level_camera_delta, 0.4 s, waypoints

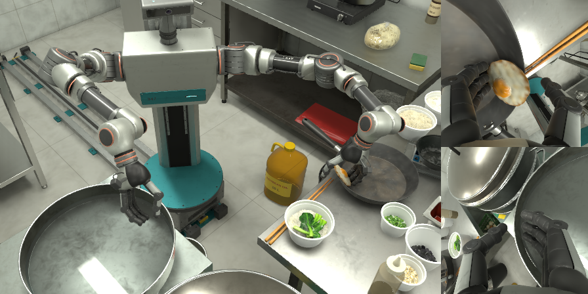R -193 953 723, 36 73 -58, -90 43 -1, 24, tips 0 -22 145, 23 20 147, 0 20 147, -23 20 147. L 404 1100 1000, -28 96 -4, -95 -29 -15, 92, tips 0 57 145, 23 -53 147, 0 -53 146, -23 -52 146. Base. Camera 1139, 0 69 72, 100 0 0

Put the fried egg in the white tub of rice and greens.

R500500500500500500501t500500500i500500500m500500500r500500500 L489503499501500497486t500491500i500509500m500509500r500509500 B500500500
